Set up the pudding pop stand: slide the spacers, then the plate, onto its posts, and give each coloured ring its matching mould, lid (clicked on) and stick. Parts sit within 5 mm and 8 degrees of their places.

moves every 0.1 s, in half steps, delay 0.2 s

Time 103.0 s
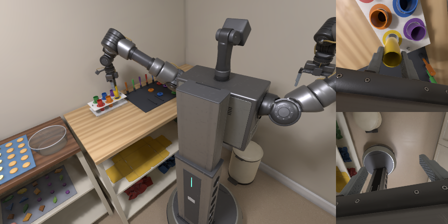C536 R671622451500600500578500437110e675546388 L392653539500600500497500600035e426558489

L500500500
L500510500
L500522500
L500536500
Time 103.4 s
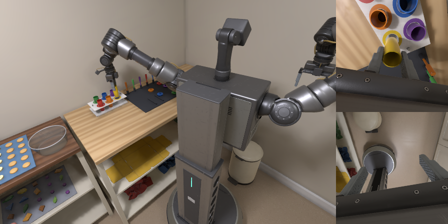C536 R671622451500600500578500437110e675546388 L392653539500600500497500600035e426558489

L500546500
L500552500
L500552500
L500542500
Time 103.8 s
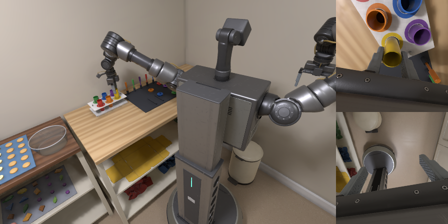C536 R671622451500600500578500437110e675546388 L392659540500600500497500600035e424562490

L500526500
L500512500
hold
hold
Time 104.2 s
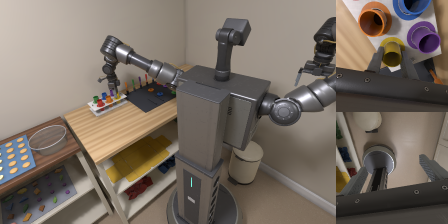C536 R671622451500600500578500437110e675546388 L392668540500600500497500600035e421567491

hold
L500500500500500500519
hold
hold
hold
